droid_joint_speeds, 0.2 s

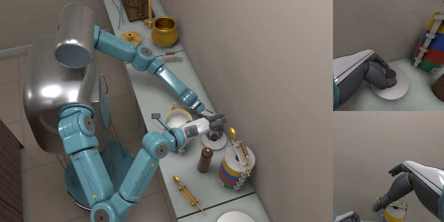R joints 34 64 4 130 60 -57 57, 516 -283 378, 52 53 -67, 84 -17 52, 96, tips 15 -12 123, 21 106 124, 4 106 125. L joints 71 -6 -88 43 49 -17 82, 626 -163 27, -1 -74 -67, -100 1 0, 15, tips 15 -26 124, 16 -68 125, 6 -44 65. Torso joints 277. Base. Camera 289 -793 1247, 9 55 -83, 99 -15 1

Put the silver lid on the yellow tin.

[0.01, 0.00, -0.01, 0.00, 0.00, 0.00, 0.00, 0.00, 0.000, 0.000, 0.000, 0.000, 0.000, 0.000, 0.000, 0.000, 0.000, 0.02, 0.38, 0.27, 0.78, -0.51, -0.44, 0.39, 1.00, 0.000, 0.000, 0.000, 0.000, 0.000, 0.000, 0.000, 0.000, -0.007, 0.000, 0.000, 0.000, 0.00]
